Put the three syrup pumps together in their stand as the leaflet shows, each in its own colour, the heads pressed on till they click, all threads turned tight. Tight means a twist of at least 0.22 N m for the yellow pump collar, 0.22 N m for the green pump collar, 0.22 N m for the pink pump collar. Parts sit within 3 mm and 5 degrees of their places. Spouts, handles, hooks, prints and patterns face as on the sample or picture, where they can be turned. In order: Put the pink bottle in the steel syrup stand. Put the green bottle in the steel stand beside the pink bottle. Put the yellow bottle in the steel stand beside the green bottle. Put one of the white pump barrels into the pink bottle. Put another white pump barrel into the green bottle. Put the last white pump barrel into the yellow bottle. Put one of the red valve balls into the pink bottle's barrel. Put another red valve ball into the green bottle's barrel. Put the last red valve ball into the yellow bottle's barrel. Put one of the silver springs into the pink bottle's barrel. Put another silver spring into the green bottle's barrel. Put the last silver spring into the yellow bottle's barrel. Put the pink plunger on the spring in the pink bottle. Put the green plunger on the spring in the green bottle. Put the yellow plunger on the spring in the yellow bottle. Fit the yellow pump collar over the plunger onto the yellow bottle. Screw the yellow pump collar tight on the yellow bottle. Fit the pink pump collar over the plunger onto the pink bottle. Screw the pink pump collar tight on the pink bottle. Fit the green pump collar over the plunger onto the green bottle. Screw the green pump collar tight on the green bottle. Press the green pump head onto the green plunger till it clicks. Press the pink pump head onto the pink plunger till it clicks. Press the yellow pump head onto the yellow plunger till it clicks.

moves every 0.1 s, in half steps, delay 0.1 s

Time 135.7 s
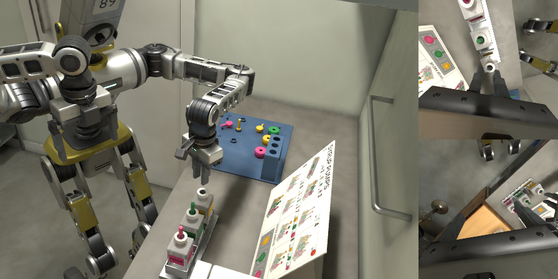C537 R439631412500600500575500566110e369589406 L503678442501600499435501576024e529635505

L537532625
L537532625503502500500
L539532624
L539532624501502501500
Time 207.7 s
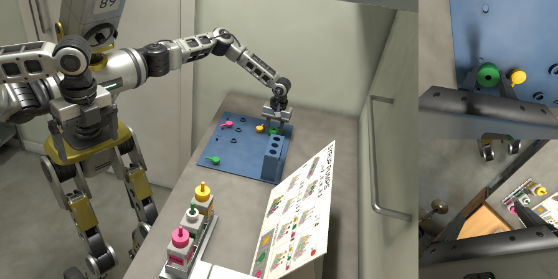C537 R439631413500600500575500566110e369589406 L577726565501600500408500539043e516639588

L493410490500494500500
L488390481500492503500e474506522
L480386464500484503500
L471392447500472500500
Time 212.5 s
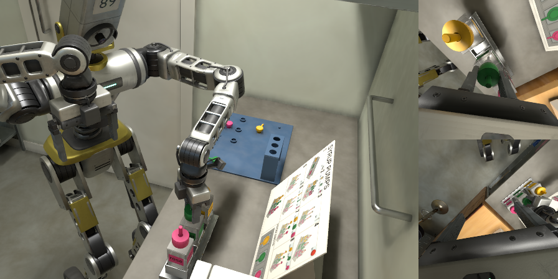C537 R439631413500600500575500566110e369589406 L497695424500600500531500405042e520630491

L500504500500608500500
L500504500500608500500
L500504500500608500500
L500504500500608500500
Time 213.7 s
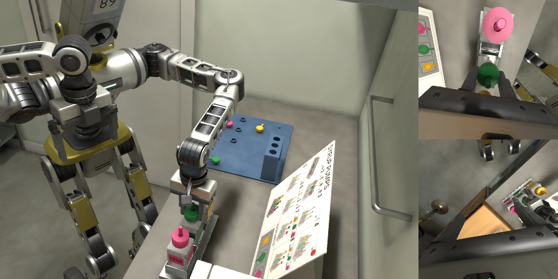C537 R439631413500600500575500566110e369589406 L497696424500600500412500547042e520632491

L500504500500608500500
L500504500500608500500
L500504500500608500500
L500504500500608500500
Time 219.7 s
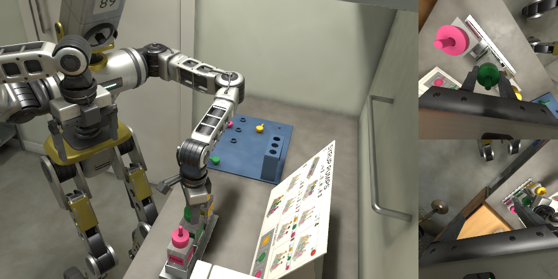C537 R439631413500600500575500566110e369589406 L497696424500600500481500598042e521634492

L500500500500606500500
L500500500500606500500
L500500500500606500500
L500500500500606500500
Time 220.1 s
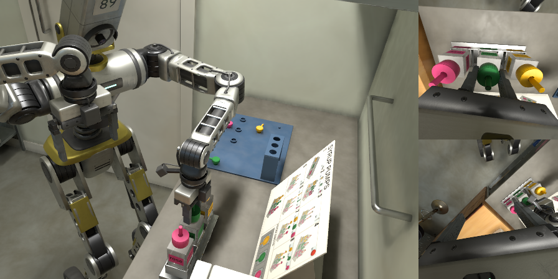C537 R439631413500600500575500566110e369589406 L497696424500600500556500583042e521634492

L500500500500606500500
L500500500500606500500
L500500500500606500500
L500500500500600500500
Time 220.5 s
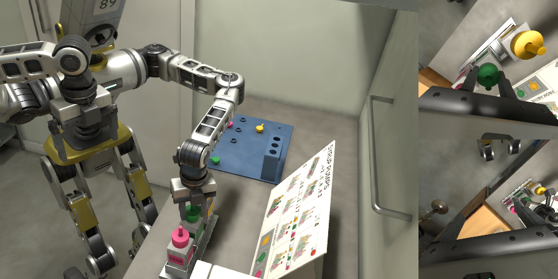C537 R439631413500600500575500566110e369589406 L497697424500600500598500519042e521635492

L500500500500564500500
hold
hold
L500500500500500500500
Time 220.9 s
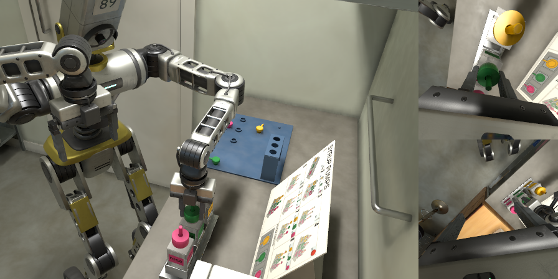C537 R439631413500600500575500566110e369589406 L497697424500600500598500481042e521636492

L500500500500494500510
L500500500500456500500
L500500500500416500500
L500500500500398500500
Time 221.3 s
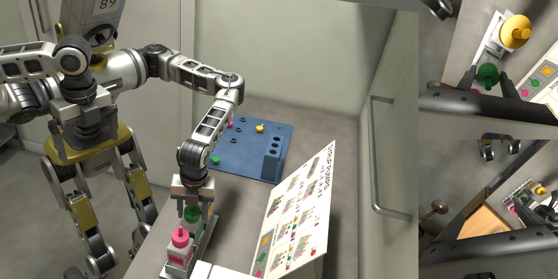C537 R439631413500600500575500566110e369589406 L497697424500600500600500503052e521636492

L500500500500396500500e499488499
L500500500500394500500
L500498500500394500500
L500500500500394500500
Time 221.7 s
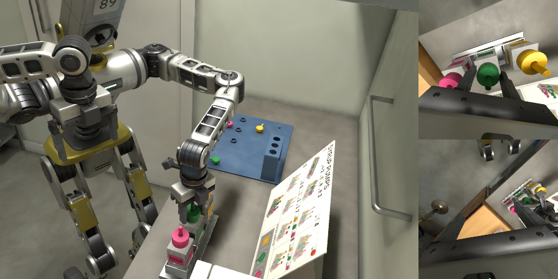C537 R439631413500600500575500566110e369589406 L497697424500600500569500573052e520634492

L500500500500394500500
L500500500500394500500
L500500500500394500500
L500500500500394500500
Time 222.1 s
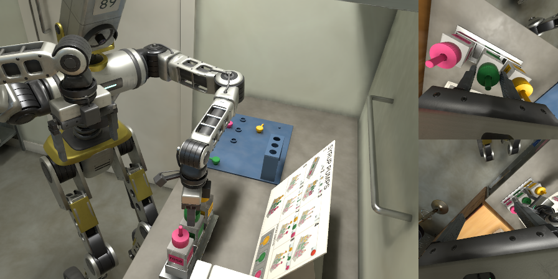C537 R439631413500600500575500566110e369589406 L497697424500600500497500600052e520634492

L499500499500394500500
L500500500500394500500
L500500500500394500500
L500500500500394500500
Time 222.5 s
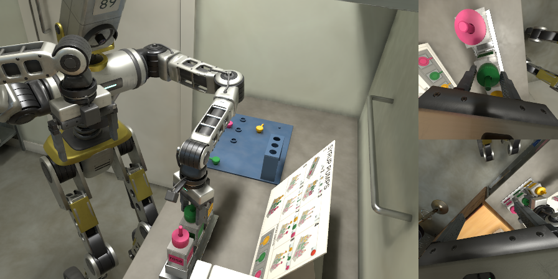C537 R439631413500600500575500566110e369589406 L497697424500600500427500568052e520633491

L500500500500394500500
L500500500500394500500
L500500500501394499500
L500500500501394499500
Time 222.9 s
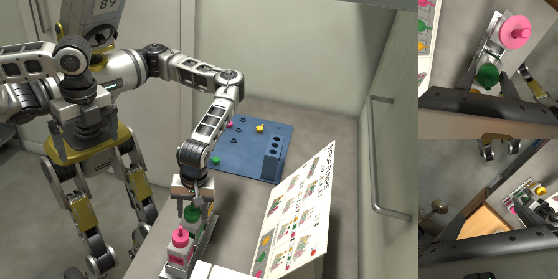C537 R439631413500600500575500566110e369589406 L497697424500600500400500497052e520633492

L500500500500394500500
L501500501500394500500
L501500501500394500500
L500500500500394500500e499490499
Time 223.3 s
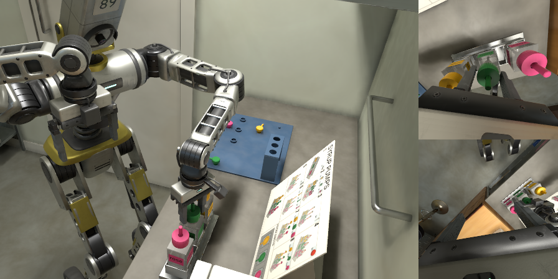C537 R439631413500600500575500566110e369589406 L497697424500600500432500427052e520632491

L499500499500402500500
L499500499500438500500
L500500500500484500486
L501500501500540500500
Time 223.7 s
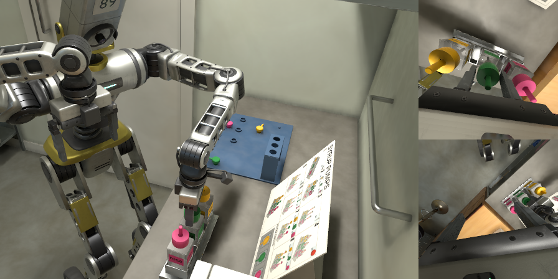C537 R439631413500600500575500566110e369589406 L497697424500600500482500402052e520631491

L500500500500584500500
L500500500500604500500
L500500500500606500500
L500500500500606500494
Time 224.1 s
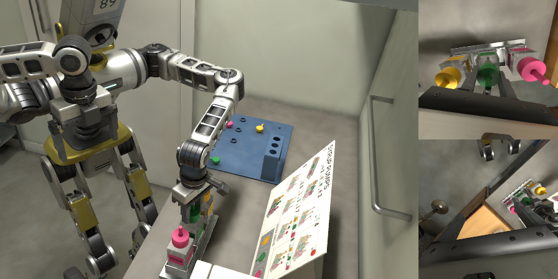C537 R439631413500600500575500566110e369589406 L497697424500600500429500429042e520632491

L500500500500606500500
L500500500500606500500
L500500500500606500500
L500500500500606500500
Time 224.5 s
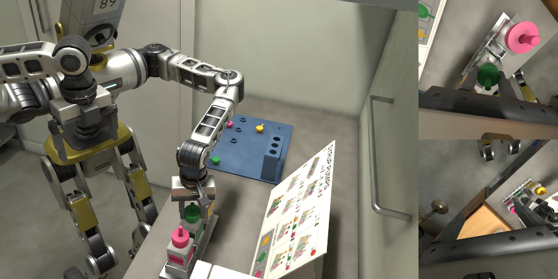C537 R439631413500600500575500566110e369589406 L497697424500600501400500500042e520633491

L500500500500606500500
L500500500499606501500
L500500500499608501500e501496501
L500500500500608500500
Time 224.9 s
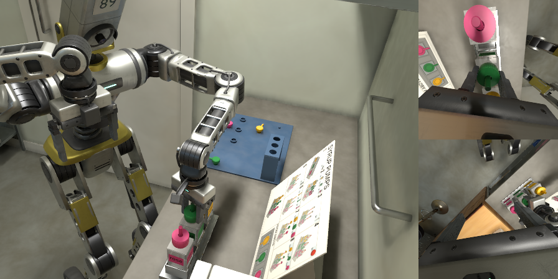C537 R439631413500600500575500566110e369589406 L497697424500600500429500571042e520634491

L499500499500606500500
L499500499500606500500
L500500500500606500500
L500500500500606500500
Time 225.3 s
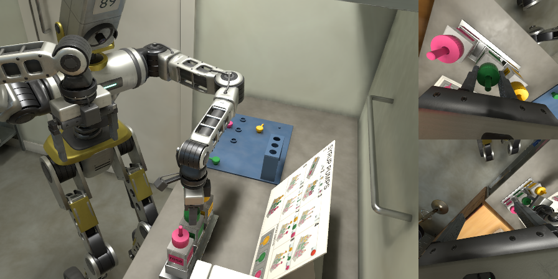C537 R440631413500600500575500566110e369589406 L497697424500600500501500600042e520634491

L500500500500606500500
L500500500500606500500
L500500500500606500500
L500500500500606500500
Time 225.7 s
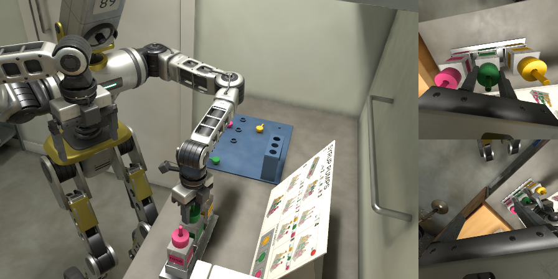C537 R439631413500600500575500566110e369589406 L497697424500600500571500570042e521635492

L500500500500606500500
L500500500500608500500
L500500500500600500500
L500500500500562500500
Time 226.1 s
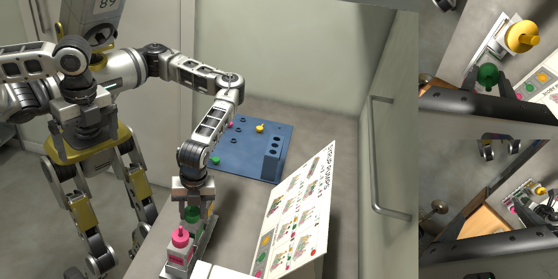C537 R439631413500600500575500566110e369589406 L497697424500600500600500499042e521636492

L500500500500522500500
L500500500500504500500
hold
L500500500500492500510
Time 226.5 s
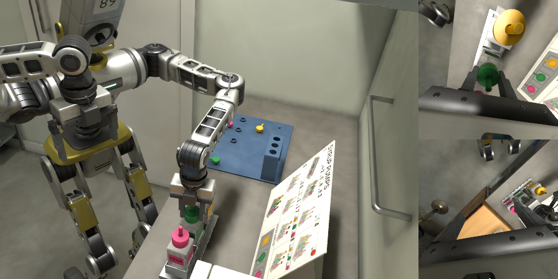C537 R439631413500600500575500566110e369589406 L497697424500600500598500480042e521636492

L500500500500456500500
L500500500500418500500
L500500500500398500500e499494499
L500500500500394500500
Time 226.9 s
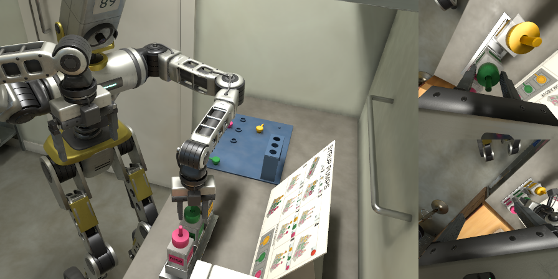C537 R439631413500600500575500566110e369589406 L497697424500600500598500521052e521636492

L500500500500394500500
L500500500500394500500
L500500500500394500500
L500500500500394500500
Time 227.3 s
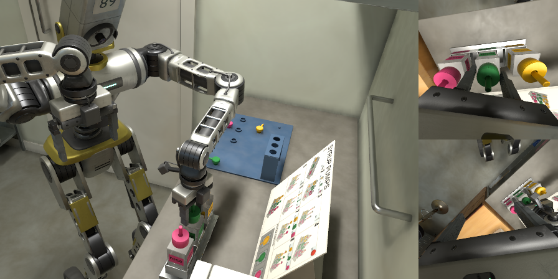C537 R439631413500600500575500566110e369589406 L497697424500600500554500584052e520635492

L500500500500394500500
L500500500499394501500e500490500
L500500500499394501500
L500498500500394500500
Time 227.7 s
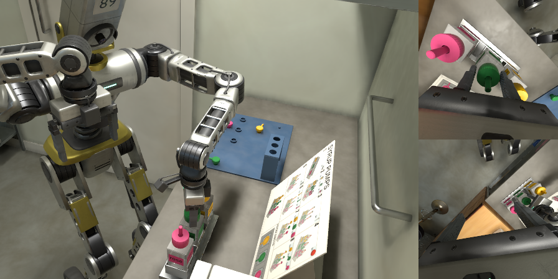C537 R439631412500600500575500566110e369589406 L497697424500600500478500598052e520634491

L500500500500394500500
L500500500500394500500
L500500500500394500500
L500500500500394500500
